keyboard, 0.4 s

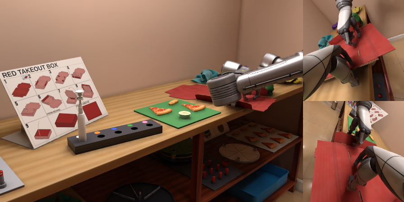R 535 466 1538, -3 100 -1, -95 -4 -31, 20, tips 16 26 122, 17 76 123, 7 47 80, -10 44 71. L 423 464 1436, 2 100 5, -38 5 -93, 11, tips 17 -34 119, 17 -76 124, 7 -46 80, -11 -44 72. Base. Camera 1360, 0 30 96, 100 0 0

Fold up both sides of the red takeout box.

R> r2 w1 L> a7 r1 s6 k1 j1 z14 thumb -1 9 1 index 0 -4 0
